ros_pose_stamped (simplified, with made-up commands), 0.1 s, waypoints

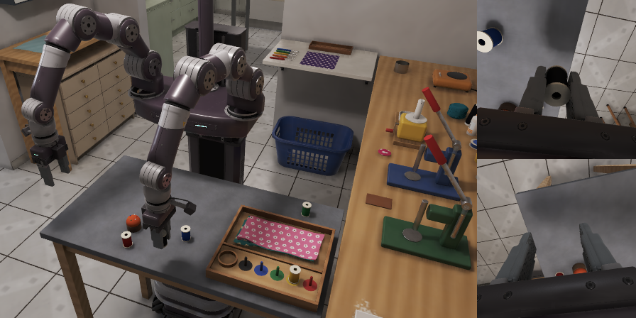R 469 -274 1024, -1 1 -100, -100 0 1, 60. L 526 116 950, 1 0 -100, 100 -1 1, 30. Base. Camera 1215 573 1783, -78 -27 -57, -35 94 3
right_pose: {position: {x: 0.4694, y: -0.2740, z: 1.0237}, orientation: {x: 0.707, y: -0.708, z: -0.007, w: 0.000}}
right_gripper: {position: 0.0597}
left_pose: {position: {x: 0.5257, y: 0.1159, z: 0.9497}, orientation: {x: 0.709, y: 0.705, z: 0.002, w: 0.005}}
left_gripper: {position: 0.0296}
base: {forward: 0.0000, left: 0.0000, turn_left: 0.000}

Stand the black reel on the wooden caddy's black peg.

right_pose: {position: {x: 0.4698, y: -0.2738, z: 1.0236}, orientation: {x: 0.710, y: -0.704, z: -0.002, w: 0.002}}
left_pose: {position: {x: 0.5121, y: 0.1781, z: 0.9716}, orientation: {x: 0.707, y: 0.707, z: -0.002, w: 0.003}}
left_gripper: {position: 0.0246}
base: {forward: 0.0000, left: -0.0003, turn_left: -0.001}
